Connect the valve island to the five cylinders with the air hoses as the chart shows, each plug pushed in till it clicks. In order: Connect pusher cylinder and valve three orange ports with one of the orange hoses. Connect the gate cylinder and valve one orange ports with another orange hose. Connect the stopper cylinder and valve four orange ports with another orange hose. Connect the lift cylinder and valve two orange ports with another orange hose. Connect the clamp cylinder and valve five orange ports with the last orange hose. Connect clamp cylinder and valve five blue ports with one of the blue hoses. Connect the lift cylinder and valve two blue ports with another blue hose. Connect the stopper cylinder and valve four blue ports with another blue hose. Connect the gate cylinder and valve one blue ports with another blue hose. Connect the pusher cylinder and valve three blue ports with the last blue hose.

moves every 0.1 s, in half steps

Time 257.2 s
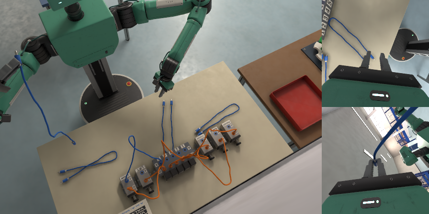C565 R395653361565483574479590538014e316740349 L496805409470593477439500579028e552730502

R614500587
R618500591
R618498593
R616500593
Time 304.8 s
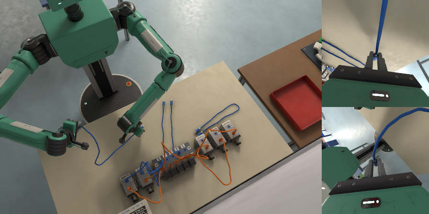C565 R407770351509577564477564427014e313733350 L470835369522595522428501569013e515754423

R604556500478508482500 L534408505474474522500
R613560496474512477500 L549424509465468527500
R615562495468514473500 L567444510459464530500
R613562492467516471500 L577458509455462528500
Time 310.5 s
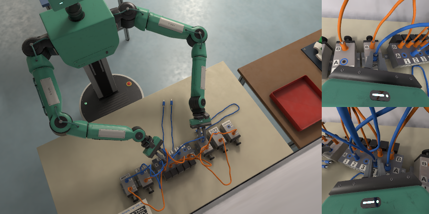C565 R508832324569554452442502419014e380774354 L559833349516553417402499480013e550772483

R496496502
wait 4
R496494504
hold
hold
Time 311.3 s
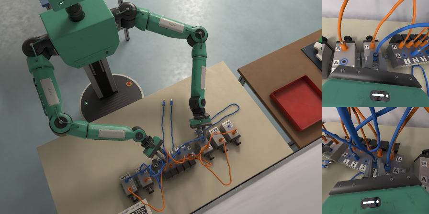C565 R508832324569554452442502419014e380774354 L559833349516553417402499480013e550772483

R496494504500500500511 L498496502500500498511
R494494503 L498494504
R481488510 L494486518
R468480519 L489478533
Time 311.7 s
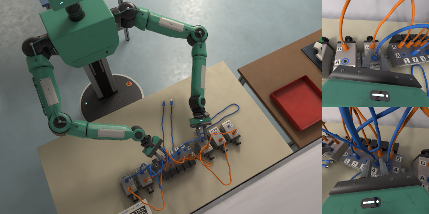C565 R506831325569554452442502419025e378773354 L559831351517553417402500480024e550771485

R453466530 L483466551
R439458534e446476477 L478454564504500500500e513466553
R420452537505502507500 L467446579518502504500
R402452537511504515500 L451442590531504507500
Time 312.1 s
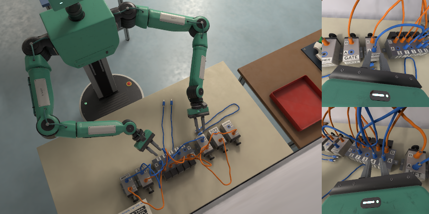C565 R494822331568556452441502419025e366768349 L554823364516557420402500480024e553764497

R388456536516506522500e428430477 L437446593541504508500
R380460533520506526500e427428483 L429450590546506506500
R379462529521506528500e427430487 L420452585546506506500
R375468525521508528500e426438493 L414454580544506506500e502468502
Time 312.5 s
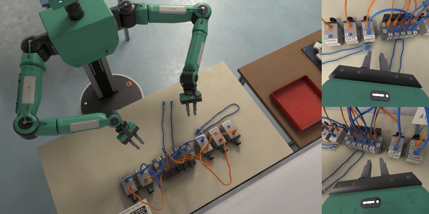C565 R470813338555572457438501422025e350753345 L540812382510579440401500483024e554751505

R371474522522508526500e420446501 L413460576538506506500e500474496
R374468520520506524500e415448504 L418458565530504503500e501470494
R370476520518506524500e411460510 L431474550520502502500
R372474518516506520500e406468515 L451480532512502501500
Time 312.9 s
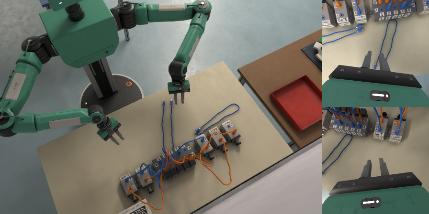C565 R444808342540585466434500425025e331743345 L524805396507590457401501486024e554747505

R380478515515504515500e410480520 L472490516
R394480512511502513500e412482522
R417486508507502509500
R443490507505502507500
